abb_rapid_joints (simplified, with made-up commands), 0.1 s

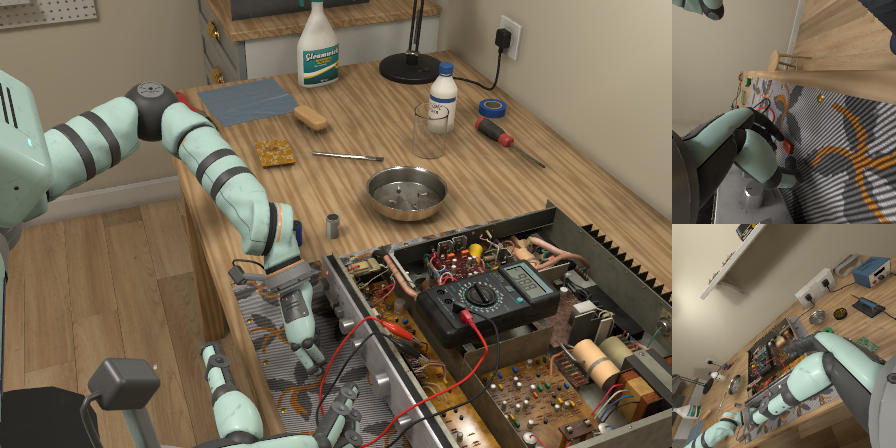R joints 41 77 54 124 -111 114 -98, 391 -301 1181, 31 93 -18, 84 -36 -40, 81, tips 13 -10 103, 18 89 104, 3 90 105. L joints 101 61 -87 112 101 -36 -31, 533 37 803, 42 -9 -90, 23 97 1, 16, tips 14 -20 91, 14 -60 92, 5 -37 63. Torso joints 114. Camera 317 -610 1542, 28 76 -59, 94 -34 0
T_ROB_R: MoveAbsJ [40.6,76.8,54.3,123.7,-111.2,114.2,-97.6], v10, fine, tool0;
T_ROB_R: g_MoveTo 80.6;
T_ROB_R: Set_thumb [12.6,-10.3,103.3];
T_ROB_R: Set_index [17.8,89.0,104.3];
T_ROB_R: Set_middle [3.4,89.6,105.3];
T_ROB_L: MoveAbsJ [100.9,61.1,-87.3,111.9,100.6,-35.9,-31.3], v10, fine, tool0;
T_ROB_L: g_MoveTo 16.0;
T_ROB_L: Set_thumb [13.7,-19.5,90.7];
T_ROB_L: Set_index [13.9,-59.5,91.8];
T_ROB_L: Set_middle [5.3,-36.7,62.5];
Set_torso [114.1];

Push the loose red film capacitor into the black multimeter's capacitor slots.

T_ROB_L: MoveAbsJ [100.8,61.0,-87.4,111.9,100.3,-35.8,-31.1], v10, fine, tool0;
T_ROB_L: g_MoveTo 16.2;
T_ROB_L: Set_thumb [13.7,-19.3,90.7];
T_ROB_L: Set_index [14.0,-59.6,92.1];
T_ROB_L: Set_middle [5.3,-36.8,62.8];
